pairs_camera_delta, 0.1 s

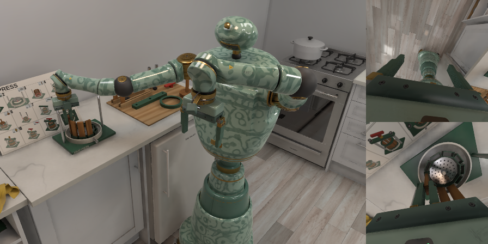R -549 -11 1493, -2 86 52, 87 -24 42, 10. L 54 40 926, -2 85 52, -79 -33 51, 110. Base. Camera 894, 2 -85 -52

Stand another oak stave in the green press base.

R: position x=+0 y=+2 z=+1 grip=+21 | L: position x=-1 y=+0 z=+0 | base forward=+0 left=+0 turn_left=+0.0
